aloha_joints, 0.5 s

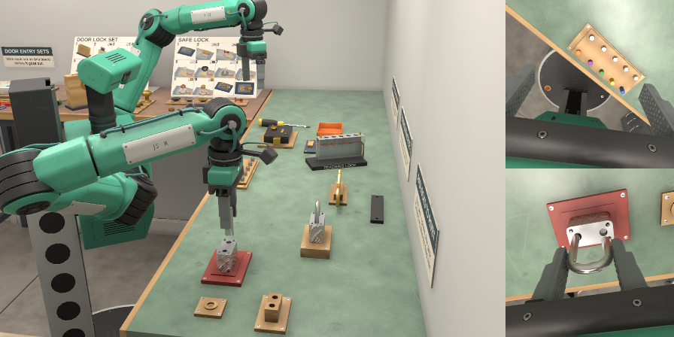R joints 50 135 -31 118 127 -99 32, 234 -552 125, 0 -1 -100, -52 -85 1, 45. L joints 149 8 -116 72 -31 98 -125, 501 -6 272, 0 0 -100, 0 -100 0, 110. Torso joints 392. Base. Camera -50 -1465 615, 32 87 -37, 93 -36 -2
[2.608, 0.135, -2.027, 1.262, -0.539, 1.717, -2.188, 1.00, 0.870, 2.364, -0.533, 2.067, 2.223, -1.731, 0.564, 0.41, 0.392, 0.000, 0.000, 0.000]

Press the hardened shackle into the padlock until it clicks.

[2.608, 0.135, -2.027, 1.262, -0.539, 1.717, -2.188, 1.00, 0.899, 2.370, -0.571, 2.093, 2.224, -1.718, 0.568, 0.32, 0.392, 0.000, 0.000, 0.000]
